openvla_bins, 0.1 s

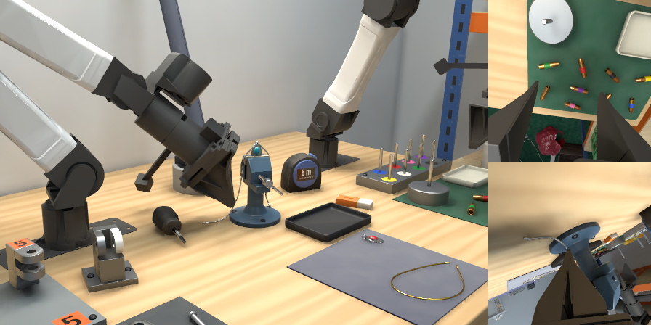R -26 62 876, 75 61 26, 15 -54 83, 0. L 409 -40 938, -5 96 28, 74 -15 65, 75. Camera 335, 2 -96 -28

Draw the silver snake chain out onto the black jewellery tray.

128 128 128 128 127 128 0 128 128 128 128 128 128 255
